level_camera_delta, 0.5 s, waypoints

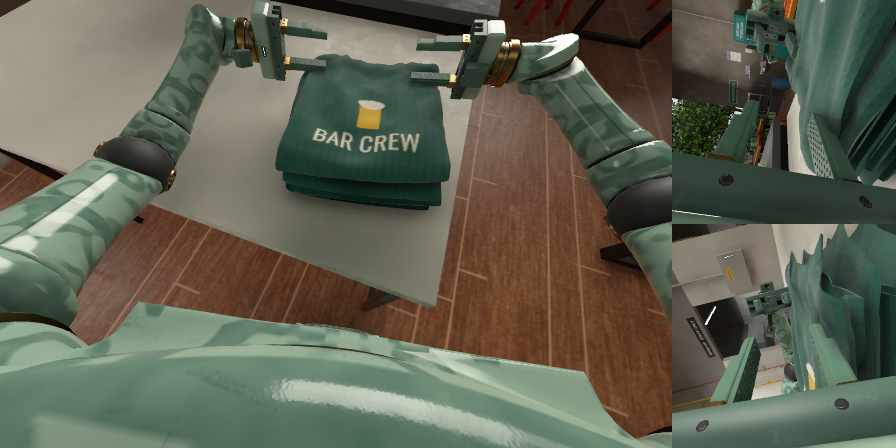R 162 266 460, -96 11 25, 11 99 -1, 48. L -31 266 497, 100 10 -1, -10 100 2, 47. Base. Head 8 66. Camera 373, 0 91 41, 100 0 0

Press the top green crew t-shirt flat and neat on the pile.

R500501500500500500501 L500503501500500500501 B500500500
